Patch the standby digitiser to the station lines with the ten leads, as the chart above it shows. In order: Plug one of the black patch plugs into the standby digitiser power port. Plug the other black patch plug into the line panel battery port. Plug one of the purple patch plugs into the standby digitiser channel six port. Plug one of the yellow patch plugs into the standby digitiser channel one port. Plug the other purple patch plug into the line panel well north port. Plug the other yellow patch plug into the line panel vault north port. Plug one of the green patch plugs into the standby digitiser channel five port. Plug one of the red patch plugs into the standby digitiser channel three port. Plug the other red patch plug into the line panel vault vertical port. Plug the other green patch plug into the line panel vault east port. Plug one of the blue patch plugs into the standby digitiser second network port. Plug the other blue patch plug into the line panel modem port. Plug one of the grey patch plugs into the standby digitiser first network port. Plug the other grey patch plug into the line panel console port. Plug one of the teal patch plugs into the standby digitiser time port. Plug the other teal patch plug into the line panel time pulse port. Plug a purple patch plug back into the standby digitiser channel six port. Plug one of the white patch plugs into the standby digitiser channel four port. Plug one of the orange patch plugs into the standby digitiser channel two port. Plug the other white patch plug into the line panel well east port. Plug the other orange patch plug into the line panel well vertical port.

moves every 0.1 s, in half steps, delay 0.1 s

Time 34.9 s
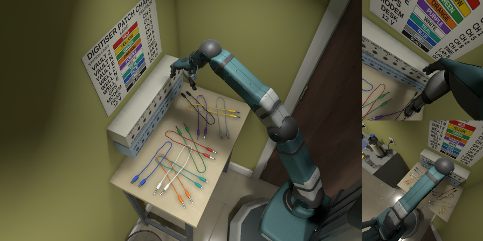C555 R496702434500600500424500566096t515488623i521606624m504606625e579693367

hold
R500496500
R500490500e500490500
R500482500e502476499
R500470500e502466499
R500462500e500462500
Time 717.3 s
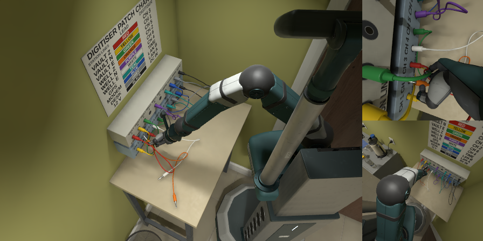C555 R454758392409535480524587543001t514535606i519556608m506545563e550646378

R494502500484522523500
R494502498484518521500
R497502497490510514500
R499502498497504505500
hold
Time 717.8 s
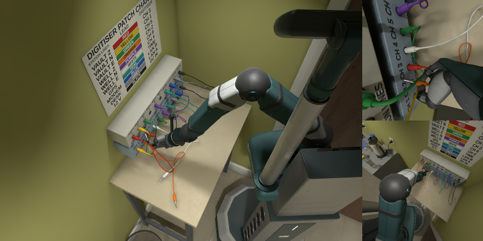C555 R453758393402516493513595528001t514535606i519556608m506545563e547648378

hold
hold
hold
R503500497
R506500493
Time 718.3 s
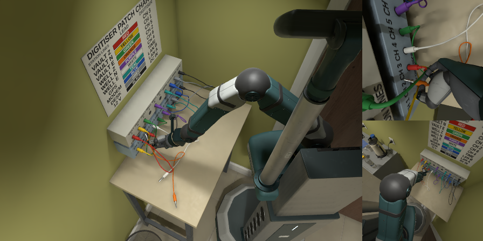C555 R453758393401516493513595527001t514535606i519556608m506545563e547648378

R506500493
R508500494
R508500494500498500500
R508500494
R509500496
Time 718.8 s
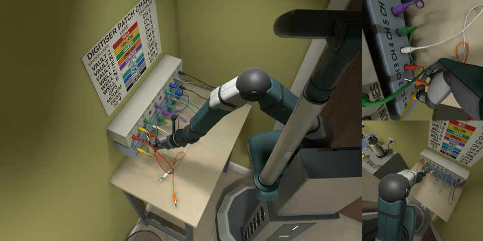C555 R455758392402516493513595527001t515535606i519556608m506545563e548648377

R507498498
R502498499
hold
hold
R512496495501498498500
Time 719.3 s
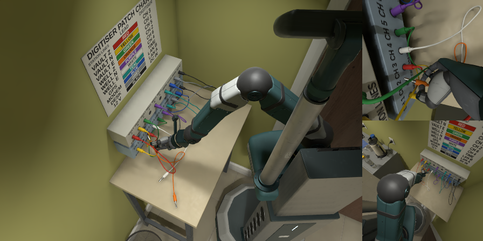C555 R456758391402516492513595527001t515535606i519556608m506545563e549647377

R528490489503494495500
R549482480507488489500
R565478471512482487500
R579476465519474484500
R589476459527462482500
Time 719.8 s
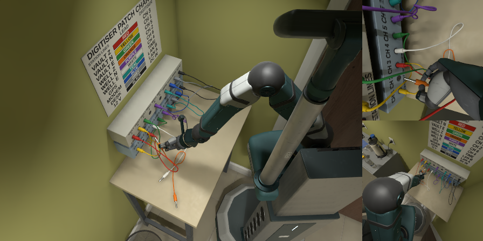C555 R471754384406527481518590539001t515535606i519556608m506545563e559637374

R596480450536448482500
R597486445542436482500
R586500440547426485500
R572514436551420495500
R552532435552418505500
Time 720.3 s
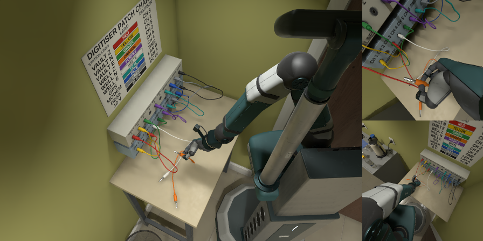C555 R494753370430551450497568574001t515535606i519556608m506545563e572629371

R532550432554418514500
R514566431552424522500
R502576436548432529500
R493578447540446529500
R490576460529462524500
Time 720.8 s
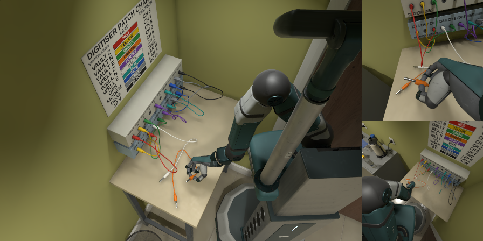C555 R501772352459571442431517570001t516535606i519556608m506545563e551644364

R487572472518476519500
R484566481510486517500
R486550490505492512500
R491534496502496507500
R497516497
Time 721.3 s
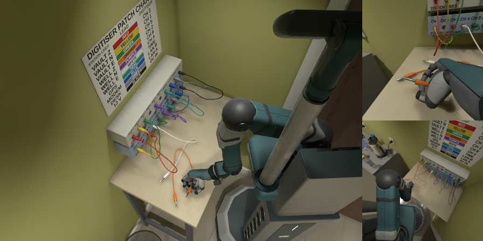C555 R498787348458572444421501561001t516535606i519556608m506545563e537662361

R500504500499500502500
hold
hold
R500500500
Rt503516491i502485491
R500506500t503512493i502488493m500500499
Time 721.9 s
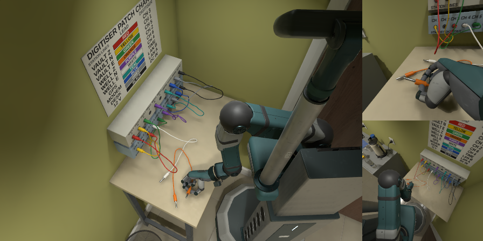C555 R497788348457571444421500561001t516535606i519556608m506545563e536665361

R500512500t503510495i501490495
R500516500t502508496i501492496
R500516500t501507497i501493497
Rt501506497i501494497
hold
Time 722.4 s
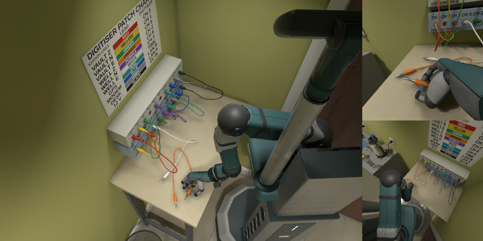C555 R497791348457571444421500561002t517534607i518556608m506545562e534668360

Rt500506497i501495498
Rm500500501
Rt500504498i501496498
Rt500501499i500498499
Rt500499500i500501500m500500499
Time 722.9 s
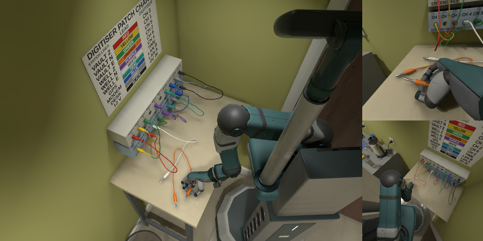C555 R497791348457571444421500561003t517533607i519557608m506545563e534668360

Rt500497500i500503500m500500499
Rt500495500i500505499
Rt500494501i499507499m500499505
Rt500498500i499505500m500498507
Rt500501499i499502500m500498508
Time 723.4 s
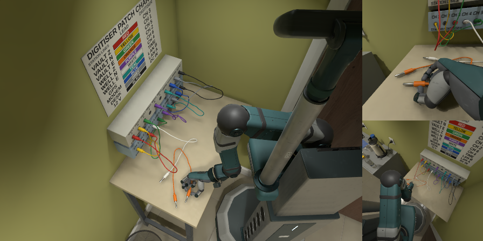C555 R497791348457571444421500561010t517528607i518562608m506545563e534668360

Rm500500506
Rm500501506
Rm500501506
hold
Rm499501503
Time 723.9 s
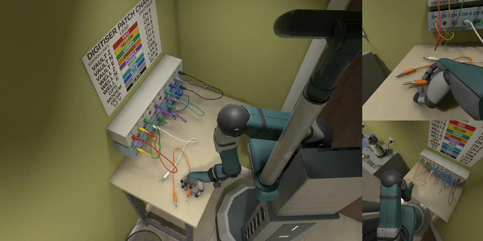C555 R497791348457571444421500561010t517529606i517565608m507543574e534668360

hold
hold
Ri500499500
R501502498501498498500
R501500498513490491500m500501500
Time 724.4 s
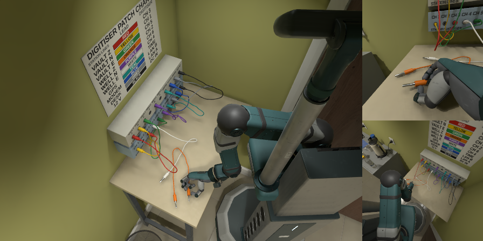C555 R497791348457571444421500561010t517530606i517565608m506544576e534668361

R501498498528480480500
R499498498535472478500m501500500
R499498498536468480500m501500500
R501498498536466482500m500500499
R499496498535464484500m500500499
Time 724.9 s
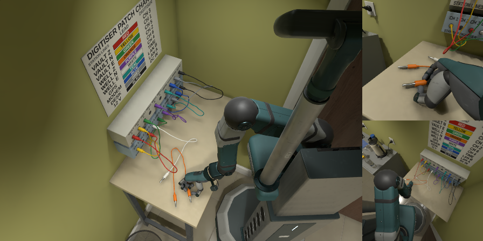C555 R498792348479588458410499544010t517530606i518564608m506544575e539659361

R499496498534462488500
R501498498531462492500
R499498498519476497500
hold
hold
